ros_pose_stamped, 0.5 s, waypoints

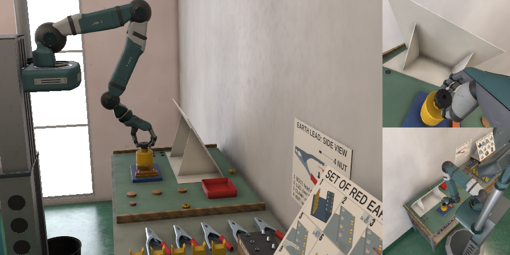R 391 45 142, 7 25 -97, 96 -27 0, 33, tips 1 25 122, 27 72 125, 5 74 125. Base. Camera 237 -1801 685, 18 95 -25, 98 -19 -1
pose: {position: {x: 0.3907, y: 0.0453, z: 0.1415}, orientation: {x: -0.791, y: -0.598, z: -0.102, w: 0.079}}
gripper: {position: 0.0329}
thumb: {thumb_x: 0.0006, thumb_y: 0.0251, thumb_z: 0.1220}
index: {index_x: 0.0265, index_y: 0.0719, index_z: 0.1254}
middle: {middle_x: 0.0046, middle_y: 0.0739, middle_z: 0.1248}
base: {forward: 0.0000, left: 0.0000, turn_left: 0.000}

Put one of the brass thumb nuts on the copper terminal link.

pose: {position: {x: 0.3933, y: 0.0342, z: 0.1600}, orientation: {x: -0.797, y: -0.591, z: -0.100, w: 0.073}}
gripper: {position: 0.0477}
thumb: {thumb_x: 0.0144, thumb_y: 0.0175, thumb_z: 0.1241}
index: {index_x: 0.0239, index_y: 0.0756, index_z: 0.1254}
middle: {middle_x: 0.0060, middle_y: 0.0782, middle_z: 0.1248}
